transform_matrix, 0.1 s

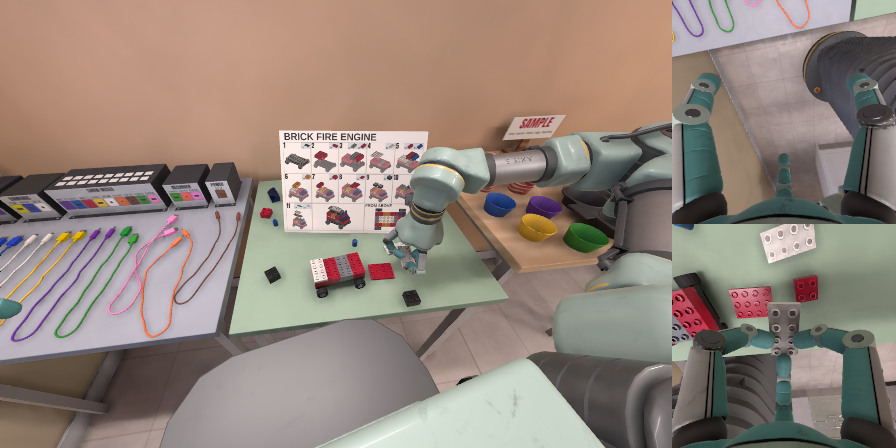R 352 -289 83, 0 -1 -100, -73 -69 1, 23, tips 0 -20 132, 17 10 132, -17 9 132. L 299 367 290, 0 0 -100, 17 -98 0, 142, tips 0 82 147, 71 -41 147, -71 -41 147. Base. Head -18 45. Camera 101 -25 527, 67 -22 -71, -31 -95 0
right matrix: 0.688 -0.726 0.000 0.352 -0.726 -0.688 -0.009 -0.289 0.007 0.006 -1.000 0.083; gripper: 0.023; thumb: 0.000 -0.020 0.132; index: 0.017 0.010 0.132; middle: -0.017 0.009 0.132
left matrix: 0.985 0.174 0.000 0.299 0.174 -0.985 0.000 0.367 0.000 0.000 -1.000 0.290; gripper: 0.142; thumb: 0.000 0.082 0.147; index: 0.071 -0.041 0.147; middle: -0.071 -0.041 0.147
base: 0.000 0.000 0.000
head: -0.313 0.784

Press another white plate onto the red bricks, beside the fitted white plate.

right matrix: 0.754 -0.656 0.002 0.369 -0.656 -0.754 -0.001 -0.213 0.002 -0.001 -1.000 0.082; gripper: 0.020; thumb: 0.000 -0.019 0.132; index: 0.016 0.009 0.131; middle: -0.015 0.009 0.131
left matrix: 0.985 0.175 0.000 0.299 0.175 -0.985 -0.002 0.367 -0.001 0.002 -1.000 0.290
